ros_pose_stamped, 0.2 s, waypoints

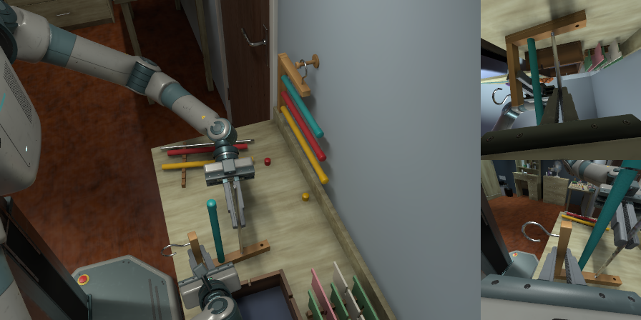R 410 -194 113, -9 89 -45, 99 10 0, 19. L 528 -176 172, -9 -95 -31, 100 -10 0, 9. Base. Camera 428 -739 1029, 14 66 -74, 96 -27 -6
right_pose: {position: {x: 0.4098, y: -0.1935, z: 0.1128}, orientation: {x: -0.570, y: -0.631, z: -0.353, w: 0.390}}
right_gripper: {position: 0.0193}
left_pose: {position: {x: 0.5282, y: -0.1757, z: 0.1722}, orientation: {x: 0.600, y: 0.543, z: -0.436, w: 0.394}}
left_gripper: {position: 0.0088}
base: {forward: 0.0000, left: 0.0000, turn_left: 0.000}

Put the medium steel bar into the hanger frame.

right_pose: {position: {x: 0.4097, y: -0.1932, z: 0.1120}, orientation: {x: -0.571, y: -0.632, z: -0.350, w: 0.390}}
right_gripper: {position: 0.0000}
left_pose: {position: {x: 0.5287, y: -0.1756, z: 0.1657}, orientation: {x: 0.603, y: 0.540, z: -0.433, w: 0.396}}
left_gripper: {position: 0.0000}
base: {forward: -0.0003, left: -0.0005, turn_left: 0.000}
